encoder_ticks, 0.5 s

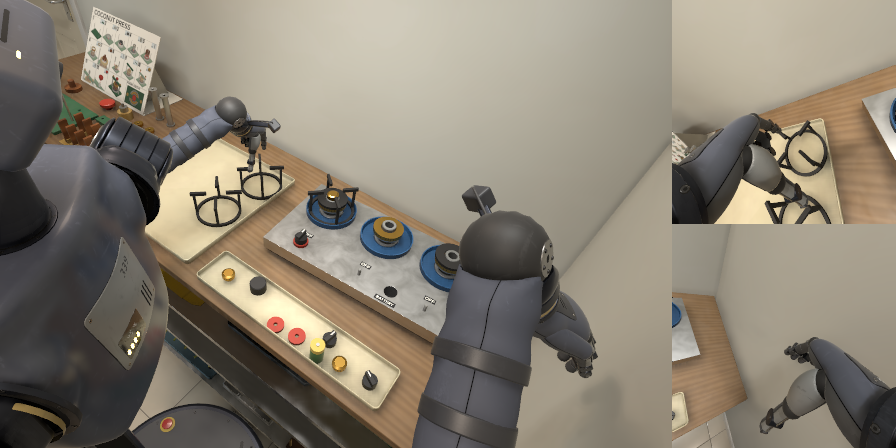R joints 85 18 -57 90 49 -103 55, 607 -59 432, 0 0 -100, 100 0 0, 96, tips 15 -12 123, 21 106 124, 4 106 125, -13 107 122, -28 104 102. L joints -35 33 62 113 27 -85 40, 212 677 171, 1 -1 -100, -27 -96 1, 69, tips 15 11 124, 15 -104 124, 6 -44 74, -10 -41 66, -21 -39 60. Torso joints 822. Base. Camera 323 -285 871, 10 70 -71, 99 -6 9
3016,2258,1401,3072,2611,871,2671,96,15,-12,123,21,106,124,4,106,125,-13,107,122,-28,104,102,1650,2426,2756,3331,2352,1085,2504,69,15,11,124,15,-104,124,6,-44,74,-10,-41,66,-21,-39,60,822,0,0,2048

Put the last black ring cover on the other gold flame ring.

3017,2258,1402,3073,2611,871,2671,96,15,-12,123,21,106,124,4,106,125,-13,107,122,-28,104,102,1606,2379,2890,3178,2348,1175,2449,69,15,10,124,15,-104,124,6,-44,74,-10,-41,66,-22,-39,59,822,0,0,2048
